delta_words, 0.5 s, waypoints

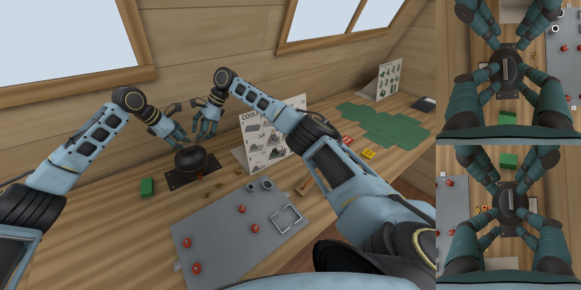R -71 385 437, -45 87 -23, -44 1 90, 25, tips 19 -21 131, 19 21 131, -19 21 131, -19 -21 131. L -137 386 403, 45 87 22, 45 -1 -89, 27, tips 19 21 131, 19 -21 131, -19 -21 131, -19 21 131. Base. Camera 619, 0 72 69, 100 0 0

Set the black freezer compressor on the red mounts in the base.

R left 1 up 1 near 1 tipaway 0 open 1t500500500i500500500m500500500r500499500 L left 1 up 1 near 1 close 1t500500500i500500500m500499500r500500500 B503491528
